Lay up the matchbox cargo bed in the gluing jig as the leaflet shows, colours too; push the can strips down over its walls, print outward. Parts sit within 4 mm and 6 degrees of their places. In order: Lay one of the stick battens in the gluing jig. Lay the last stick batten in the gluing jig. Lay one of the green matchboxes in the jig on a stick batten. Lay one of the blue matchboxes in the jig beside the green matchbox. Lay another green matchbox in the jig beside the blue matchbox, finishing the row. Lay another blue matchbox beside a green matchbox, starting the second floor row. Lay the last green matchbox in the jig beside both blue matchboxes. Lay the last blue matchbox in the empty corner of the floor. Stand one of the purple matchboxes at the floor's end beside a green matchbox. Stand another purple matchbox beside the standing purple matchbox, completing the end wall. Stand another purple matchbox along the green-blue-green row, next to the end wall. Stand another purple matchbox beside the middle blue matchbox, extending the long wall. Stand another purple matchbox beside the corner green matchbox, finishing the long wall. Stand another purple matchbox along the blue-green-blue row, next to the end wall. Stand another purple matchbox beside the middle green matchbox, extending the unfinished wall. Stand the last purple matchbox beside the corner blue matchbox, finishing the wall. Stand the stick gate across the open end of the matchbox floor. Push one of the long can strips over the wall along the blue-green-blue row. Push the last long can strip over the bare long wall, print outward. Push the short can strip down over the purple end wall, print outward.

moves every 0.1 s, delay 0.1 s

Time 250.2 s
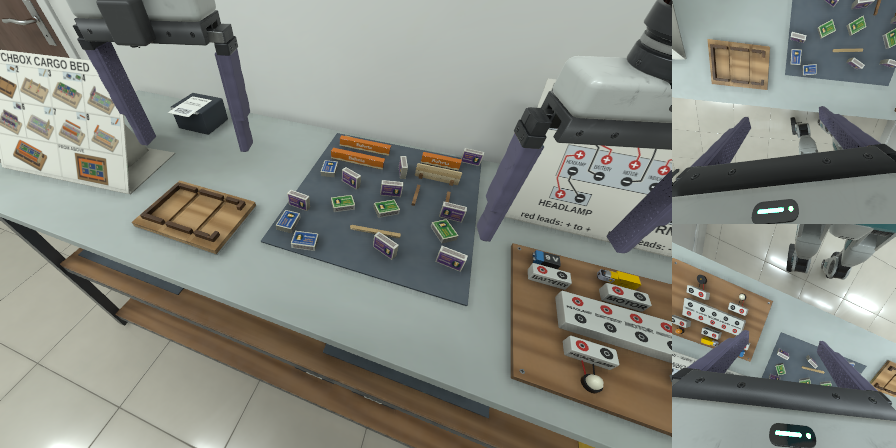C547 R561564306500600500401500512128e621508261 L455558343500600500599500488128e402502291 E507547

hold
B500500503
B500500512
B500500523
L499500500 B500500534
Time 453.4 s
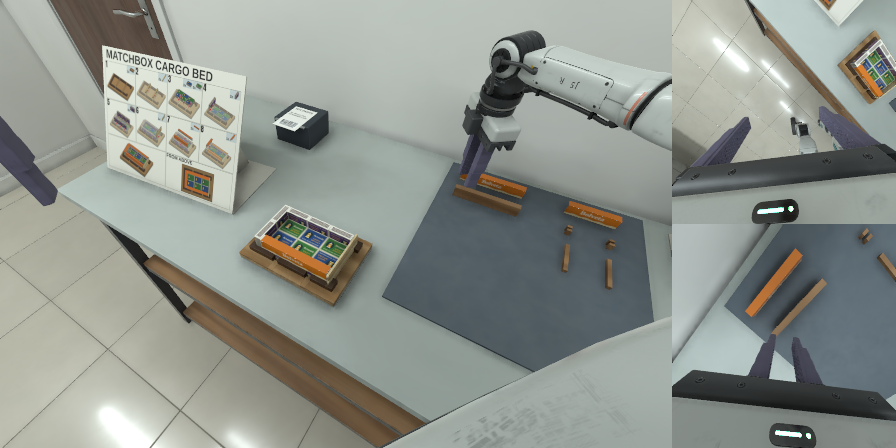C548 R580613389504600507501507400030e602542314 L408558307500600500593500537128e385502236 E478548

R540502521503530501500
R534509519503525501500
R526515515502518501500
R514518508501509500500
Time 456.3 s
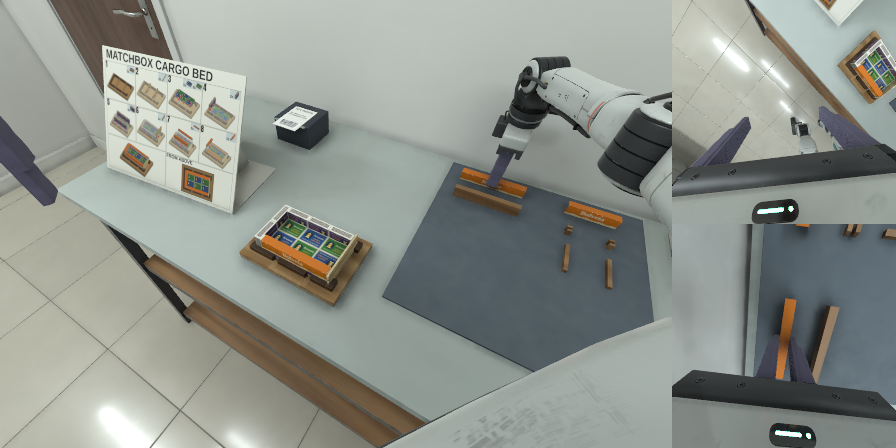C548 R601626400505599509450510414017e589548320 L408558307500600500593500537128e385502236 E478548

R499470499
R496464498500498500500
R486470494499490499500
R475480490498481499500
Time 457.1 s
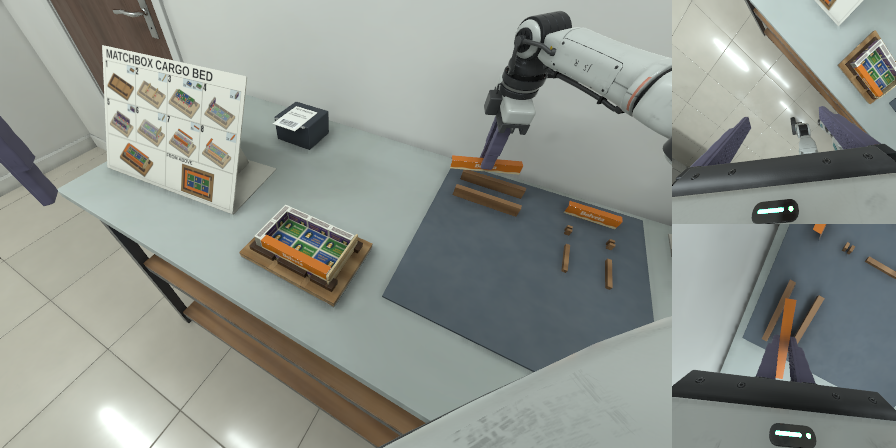C548 R587608394506599509486510401017e600541315 L408558307500600500593500537128e385502236 E478548

R463500485497469498500
R462500486498469499500
R463500486498468499500
R464500485497468498500
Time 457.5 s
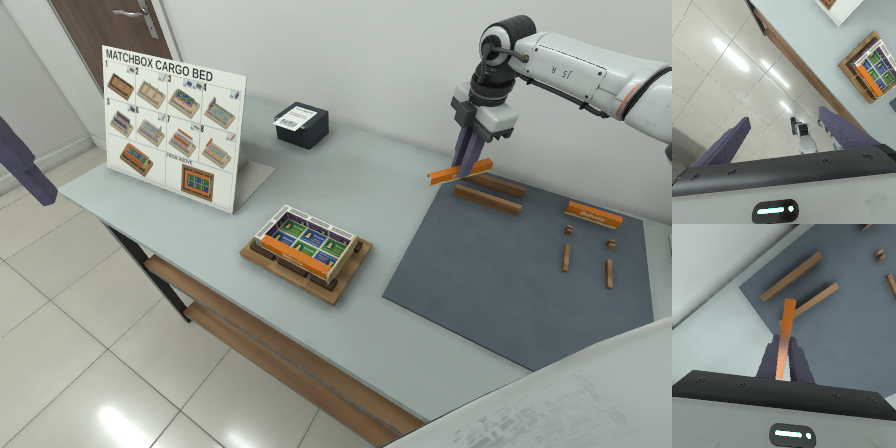C548 R572608389505600508529506404017e601541315 L408558307500600500593500537128e385502236 E478548

R464500485498469498500
R463500486498469498500e490496506
R463501485498469498500
R462500485498469499500
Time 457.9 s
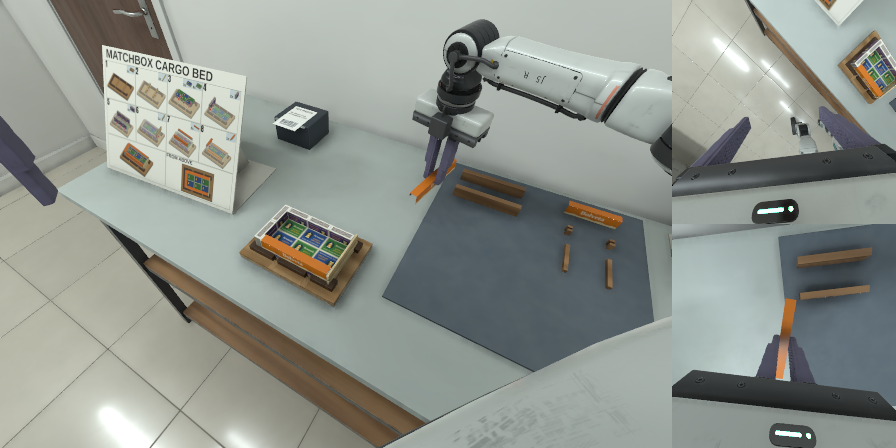C548 R554608381505600507575501434017e597540317 L408558307500600500593500537128e385502236 E478548

R464500486498469499500
R464500486498468498500
R463500485498468498500
R463500485498469499500
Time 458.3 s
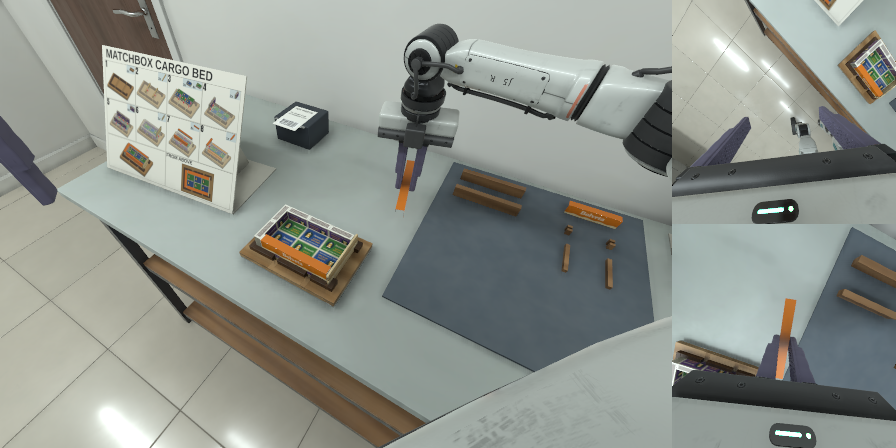C548 R537608375504600507597498477017e591540320 L408558307500600500593500537128e385502236 E478548

R463500486498469499500
R464500486498469499500
R464500486499469499500
R463500485499468499500
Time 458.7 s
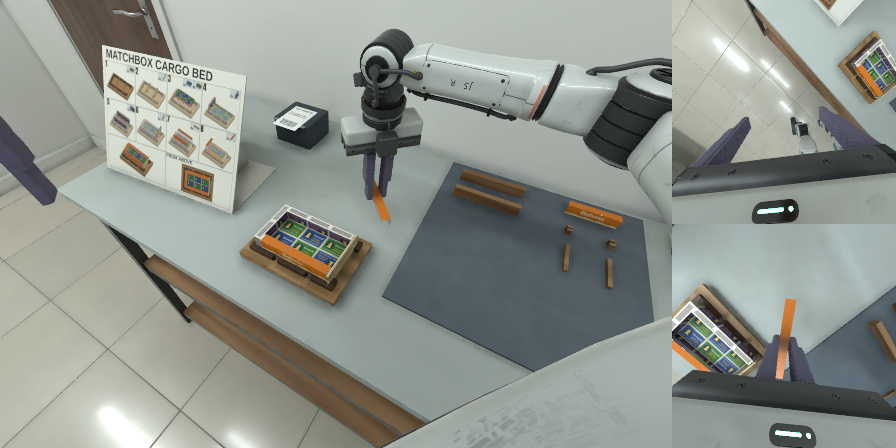C548 R521608368504600505597495525017e581541324 L408558307500600500593500537128e385502236 E478548

R463500485498468499500
R464500486498469499500
R466500487499471499500
R469501488499474500500
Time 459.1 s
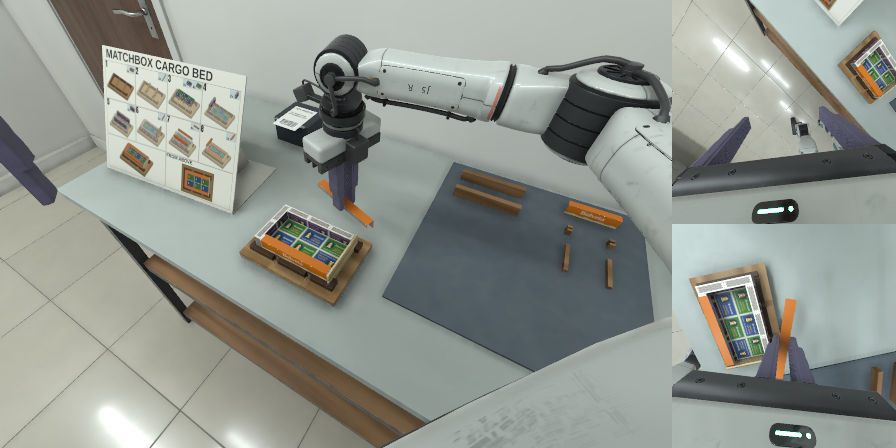C548 R505608362503600505573495568017e570541326 L408558307500600500593500537128e385502236 E478548

R479506492499483500500
R489510495500492500500
R496508498500497500500
hold
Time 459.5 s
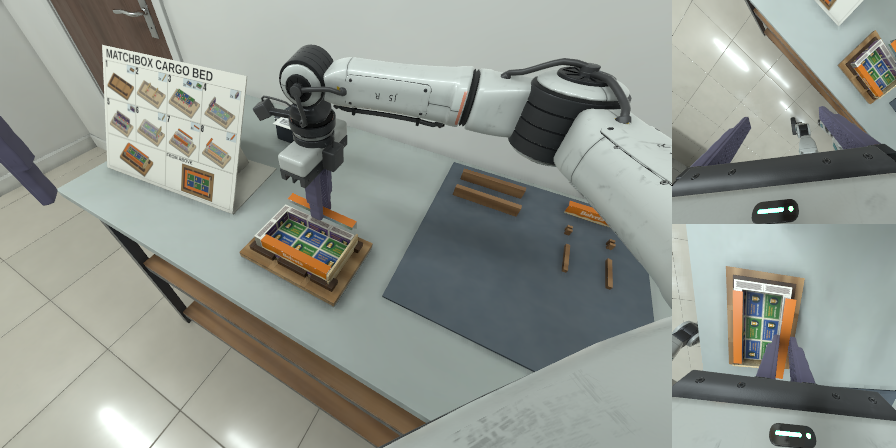C548 R495611358503600505552495585017e563542326 L408558307500600500593500537128e385502236 E478548

hold
hold
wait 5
R500503500
R500506500500499500500
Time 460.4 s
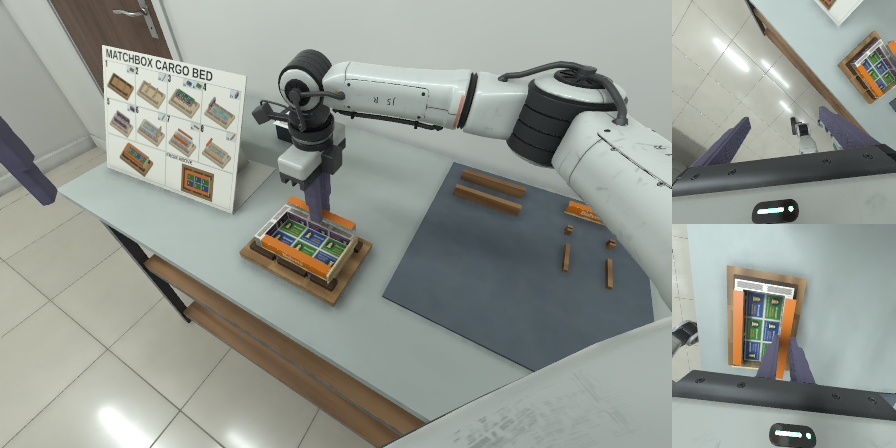C548 R495611358503600504551495586017e562542326 L408558307500600500593500537128e385502236 E478548

R500508500
R499507500
R499506499
R499505498
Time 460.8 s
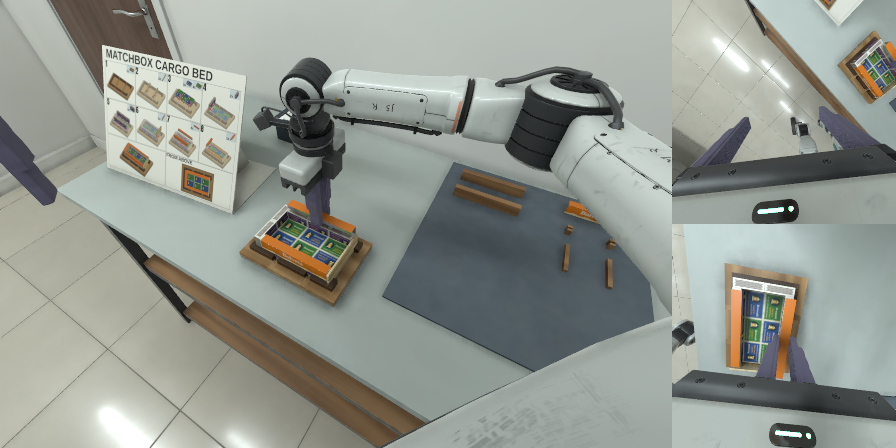C548 R495614358503600504551495586017e562543326 L408558307500600500593500537128e385502236 E478548

R499505498
R499505499
R500506500499500501500
R501507501498500501500
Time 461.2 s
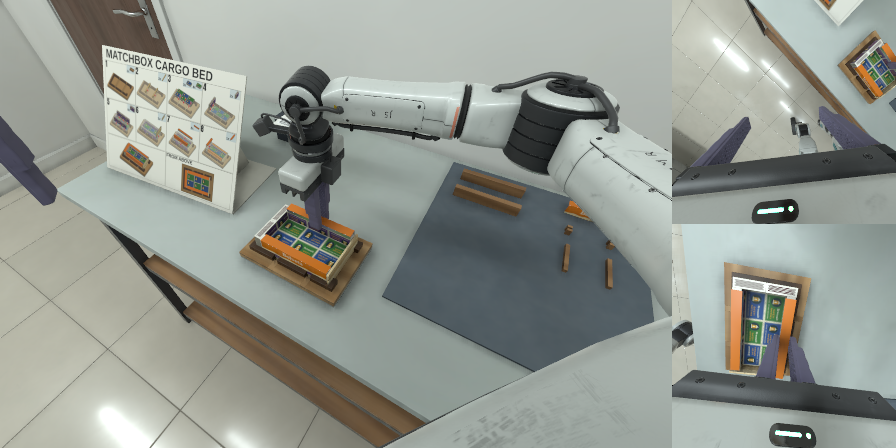C548 R494617358503600504551495586017e562545326 L408558307500600500593500537128e385502236 E478548

R501508501497500502500
R500507500497500502500
R500505501
hold
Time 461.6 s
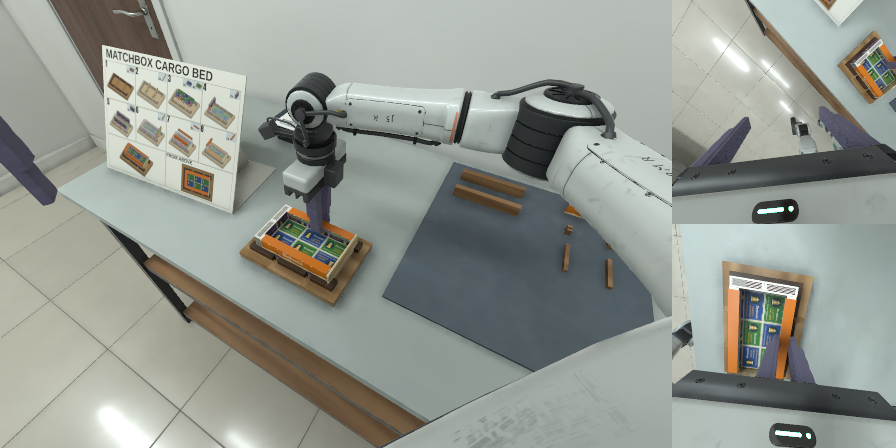C548 R494619358500600500551500586017e562546326 L408558307500600500593500537128e385502236 E478548

hold
R500501501500500500500
hold
R500501500
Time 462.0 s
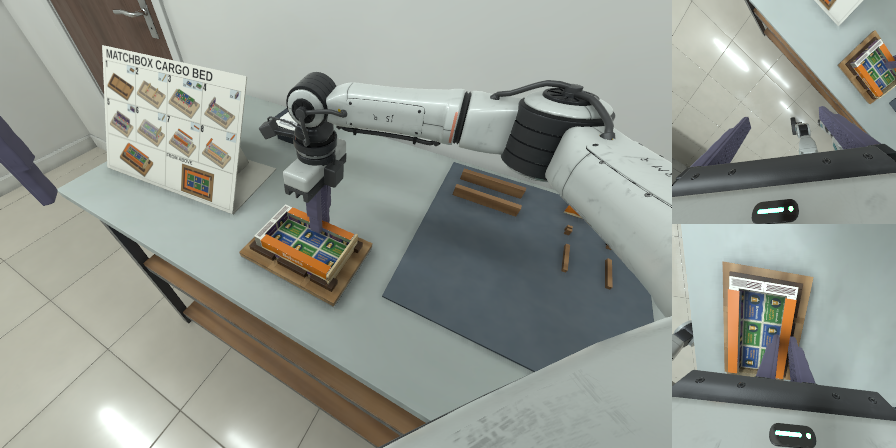C548 R494619358500600500551500586017e562547326 L408558307500600500593500537128e385502237 E478548

hold
R500500500
hold
hold
hold
R500500500500500500505
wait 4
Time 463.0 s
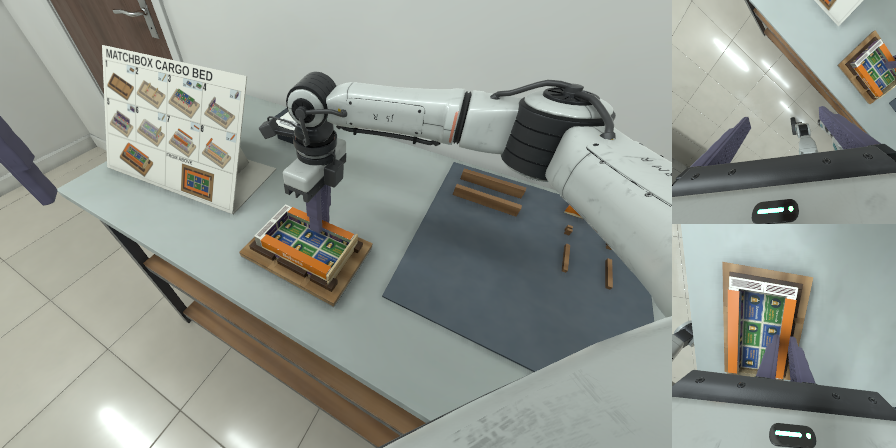C548 R494619358500600500551500586022e562546326 L408558307500600500593500537128e385502236 E478548

hold
hold
R501495500
R501487500
R513484501
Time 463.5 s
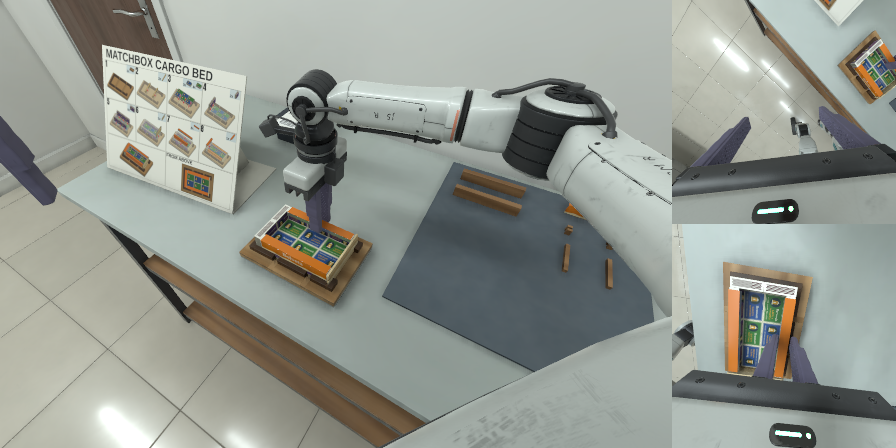C548 R495618358500600500551500586022e563546326 L408558307500600500593500537128e385502236 E478548

R532488503
R547493505
R553497505501500499508
R554500505
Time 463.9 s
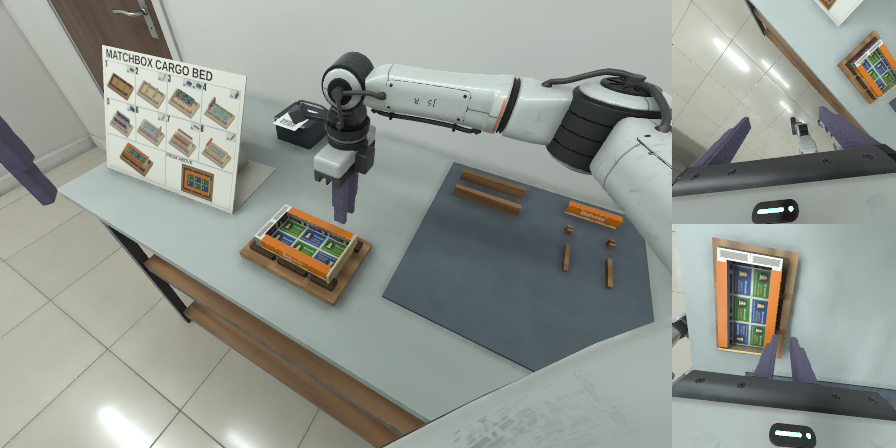C548 R510613359500600501551500586022e574543325 L408558307500600500593500537128e385502236 E478548

R554501505
R555500505
R555500505500500499500
R554500505
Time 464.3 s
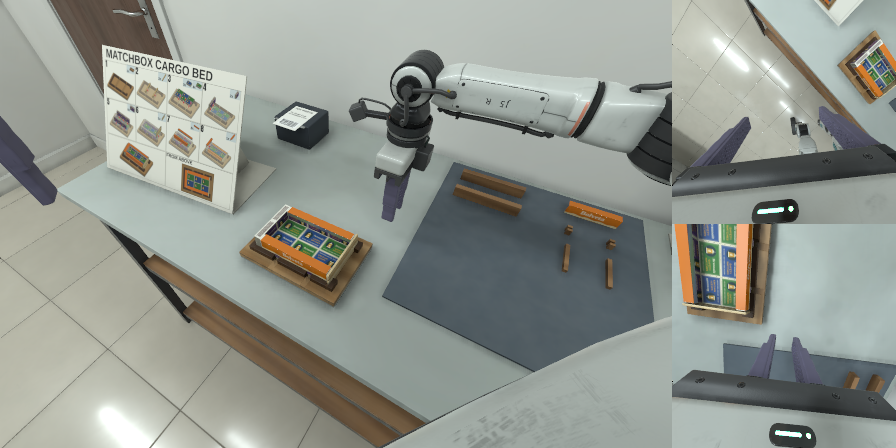C548 R534613362500600502551498586030e594543319 L408558307500600500593500537128e385502236 E478548

R554500505501500499500
R555500505
R555500505
R555500506
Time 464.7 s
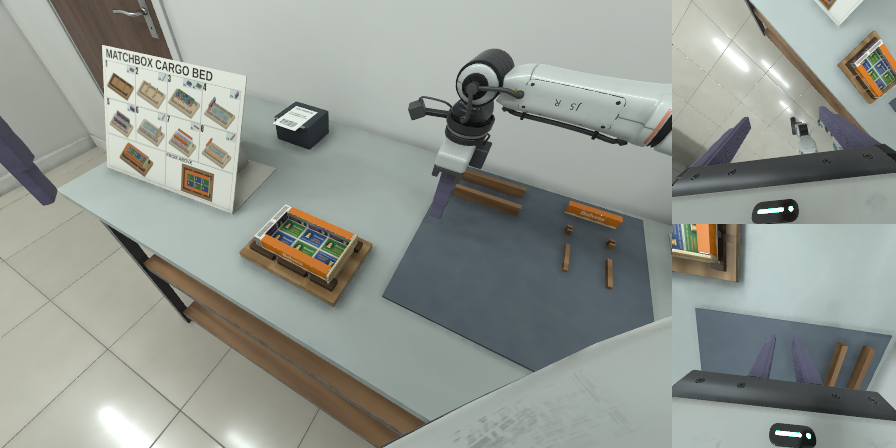C548 R559613364501600503551497586030e609541309 L408558307500600500593500537128e385502236 E478548

R554500506500500499500
R554501505501500499500
R554500505
R555500505
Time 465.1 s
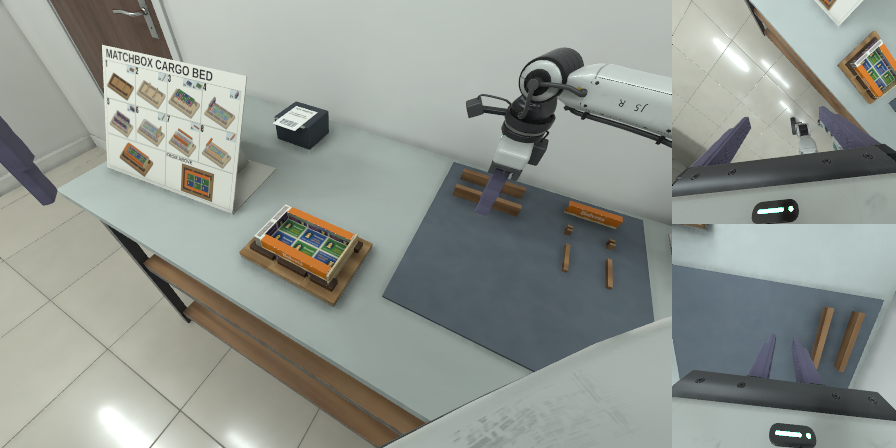C548 R580613366502600503551496586030e619540300 L408558307500600500593500537128e385502236 E478548

R555500505501500499500
R554500506
R554500506
R555500505501500499500
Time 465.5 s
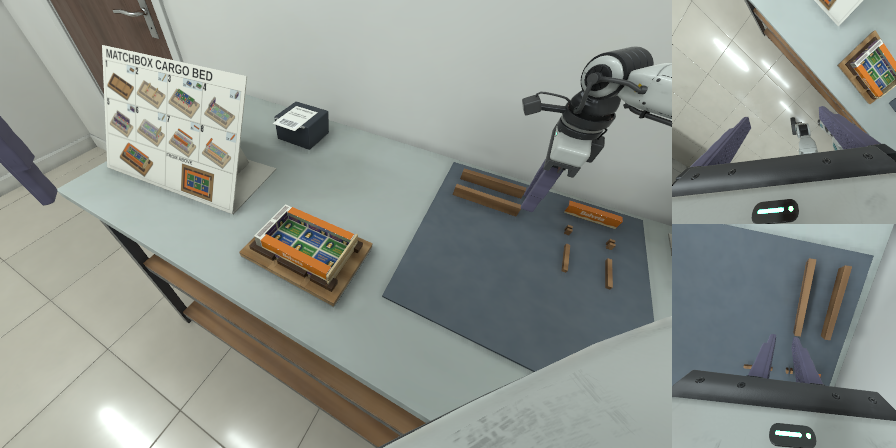C548 R607613368502600504551495586030e624539293 L408558307500600500593500537128e385502236 E478548

R555500505
R555500505501500499500
R554500506
R550505505
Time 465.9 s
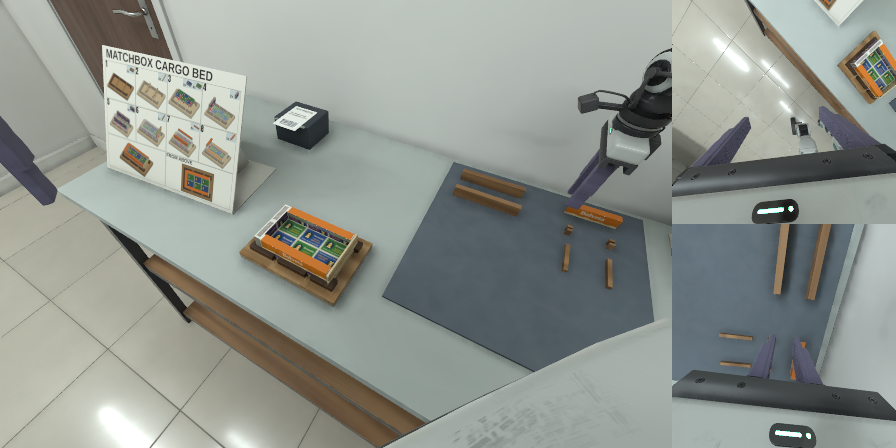C548 R632613370502600505551494586030e625539292 L408558307500600500593500537128e385502236 E478548

R543512504501500498500e491503514
R530517504e490503513
R514518503
R504514501
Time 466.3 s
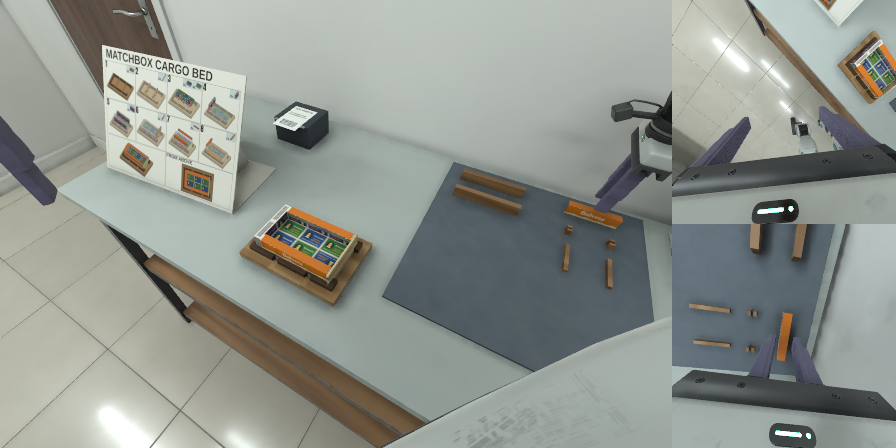C548 R648618372503600506551493586030e621540297 L408558307500600500593500537128e385502236 E478548

hold
hold
hold
hold
hold
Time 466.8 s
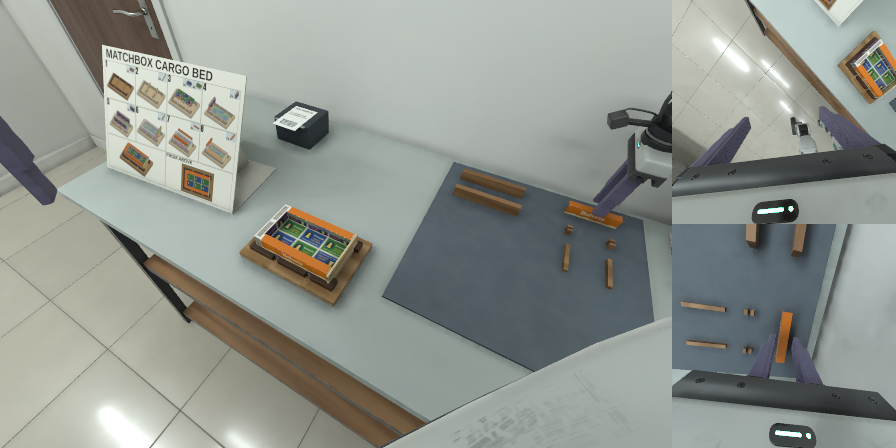C548 R649621372504600506550493586030e620541298 L408558307500600500593500537128e385502236 E478548

hold
R499505500
R499509500
R500510500
R500509500
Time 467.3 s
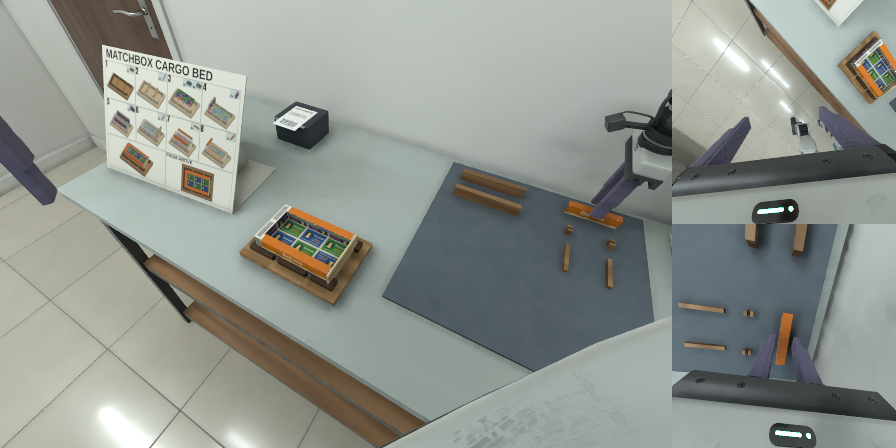C548 R648623372504600506550493586030e619542299 L408558307500600500593500537128e385502236 E478548

hold
R500502500
hold
R500500500500500500484
